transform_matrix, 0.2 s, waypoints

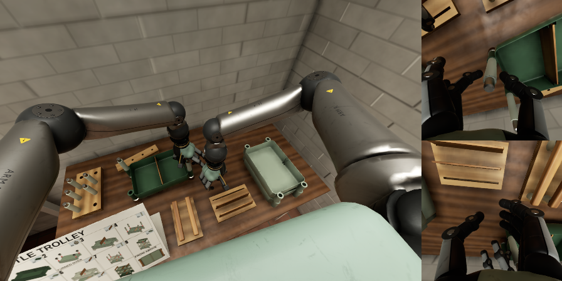R 411 -120 162, 1 0 -100, -26 97 0, 27, tips 0 -23 145, 23 22 147, 0 22 147, -23 21 146. L 532 -29 164, -2 -4 -100, 39 92 -5, 30, tips 0 23 144, 23 -86 141, 0 -24 146, -23 -87 141. Base. Camera 128 -22 830, 59 -17 -79, -28 -96 0
right matrix: -0.967 -0.256 0.010 0.411 -0.256 0.967 0.004 -0.120 -0.011 0.001 -1.000 0.162; gripper: 0.027; thumb: 0.000 -0.023 0.145; index: 0.023 0.022 0.147; middle: 0.000 0.022 0.147; ring: -0.023 0.021 0.146
left matrix: -0.922 0.386 -0.020 0.532 0.386 0.921 -0.042 -0.029 0.002 -0.047 -0.999 0.164; gripper: 0.030; thumb: 0.000 0.023 0.144; index: 0.023 -0.086 0.141; middle: 0.000 -0.024 0.146; ring: -0.023 -0.087 0.141
base: 0.000 0.000 0.000

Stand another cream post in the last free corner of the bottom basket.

right matrix: -0.967 -0.256 0.010 0.411 -0.256 0.967 0.004 -0.120 -0.011 0.002 -1.000 0.161; index: 0.023 0.021 0.146; middle: 0.000 0.021 0.146; ring: -0.023 0.022 0.146
left matrix: -0.922 0.386 -0.021 0.532 0.386 0.921 -0.042 -0.028 0.003 -0.047 -0.999 0.201; gripper: 0.038; thumb: 0.000 0.029 0.144; index: 0.023 -0.101 0.131; middle: 0.000 -0.027 0.146; ring: -0.023 -0.099 0.132
